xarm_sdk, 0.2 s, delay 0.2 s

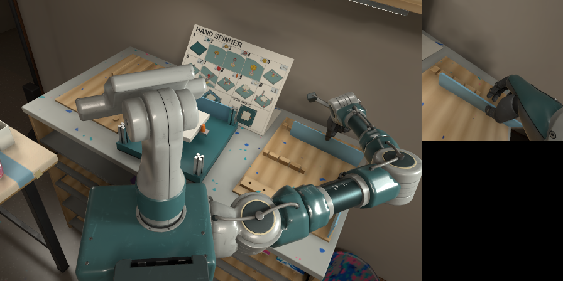R 552 -595 936, 0 0 -100, 75 -66 0, 16, tips 15 32 124, 24 62 126, 6 63 126, -10 40 66, -21 39 60. Base. Camera -275 -7 1708, 72 -14 -68, -11 -99 9
arm.set_servo_cartesian([552.2, -595.1, 935.8, -179.9, 0.1, 48.7])
arm.set_gripper_position(140)
arm.move_thumb(14.8, 31.6, 124.3)
arm.move_index(24.0, 62.0, 125.8)
arm.move_middle(6.2, 62.7, 125.6)
arm.move_ring(-9.7, 40.3, 66.3)
arm.move_little(-21.0, 38.9, 59.6)
base.move(0.0, 0.0, 0.0)

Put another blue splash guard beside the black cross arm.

arm.set_servo_cartesian([552.0, -594.9, 921.3, -180.0, -0.2, 48.7])
arm.move_thumb(14.8, 31.3, 124.3)
arm.move_index(23.9, 62.1, 125.8)
arm.move_middle(6.1, 62.7, 125.6)
arm.move_ring(-9.8, 40.5, 65.8)
arm.move_little(-21.3, 39.3, 59.3)
base.move(0.1, 0.1, 0.0)
